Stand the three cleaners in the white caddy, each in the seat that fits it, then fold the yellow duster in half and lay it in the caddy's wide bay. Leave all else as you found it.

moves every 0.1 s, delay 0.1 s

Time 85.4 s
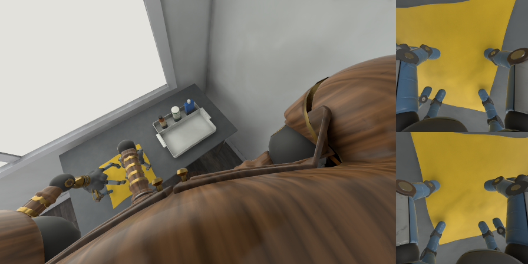C566 R397727290478597486404482522131t500425679i575500679m500575679r425500679e474626222 L365727269522597514481518403130t500575679i575500679m500425679r426500679e346596175

R501504499 L501504499r499500500
R500505499 L501505499r498500500
Lt500501500
Rt500500501 Lr497501500
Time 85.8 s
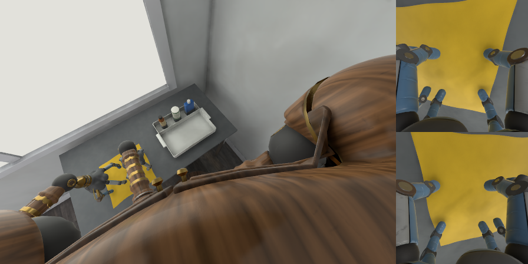C566 R396728290479597487404482523130t500425678i575500679m500575679r425501679e473627222 L364728269521597514481518403129t500574679i575500679m500425679r426499679e345598176

L501504500t500502500
R501504499 Lr496502500
Rt500502501i497500500m500498500r502499501 Lt500499501i498500500m500502500r500502501
R501505500t500505500i493500500m500493500r507499500 L500504500t500494500i492500499m500508499r509501500
